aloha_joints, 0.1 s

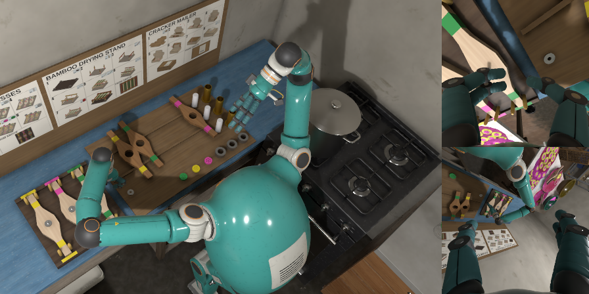R joints 169 53 -50 79 -37 93 154, 181 37 636, 0 67 -75, -64 58 51, 126, tips 0 -75 146, 12 74 147, -12 74 147. L joints 101 96 -78 114 -80 81 -83, 450 357 86, 0 0 -100, -55 -84 0, 30, tips 0 25 130, 12 -22 131, -12 -21 131. Torso joints 398. Base. Camera -300 628 1600, 36 -42 -83, -61 -78 13
[1.760, 1.678, -1.353, 1.983, -1.403, 1.409, -1.442, 0.24, 0.000, 0.025, 0.130, 0.012, -0.022, 0.131, -0.012, -0.021, 0.131, 2.954, 0.919, -0.881, 1.379, -0.638, 1.621, 2.689, 1.00, 0.000, -0.075, 0.146, 0.012, 0.074, 0.147, -0.012, 0.074, 0.147, 0.398, 0.000, 0.000, 0.000]

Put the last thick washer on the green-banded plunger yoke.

[1.756, 1.640, -1.338, 2.098, -1.429, 1.399, -1.288, 0.29, 0.000, 0.027, 0.130, 0.012, -0.026, 0.131, -0.012, -0.025, 0.131, 2.954, 0.919, -0.881, 1.379, -0.638, 1.621, 2.689, 1.00, 0.000, -0.075, 0.146, 0.012, 0.074, 0.147, -0.012, 0.074, 0.147, 0.398, 0.000, 0.000, 0.000]
